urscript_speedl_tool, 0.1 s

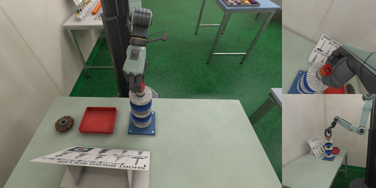R -24 449 445, 0 100 0, -30 0 -96, 39, tips 19 26 149, 31 84 150, 8 84 150, -14 52 67. Base. Camera 783, -3 75 66, 100 4 0

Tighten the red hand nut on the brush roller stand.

speedl(in_tool([0.000, 0.000, 0.000, -0.04, 0.01, 1.45]), a=5)
rq_move(204)
set_thumb([0.000, 0.000, 0.000])
set_index([0.000, 0.000, 0.000])
set_middle([0.000, 0.000, 0.000])
set_ring([0.000, 0.000, 0.000])
set_base([0.000, 0.000, 0.00])
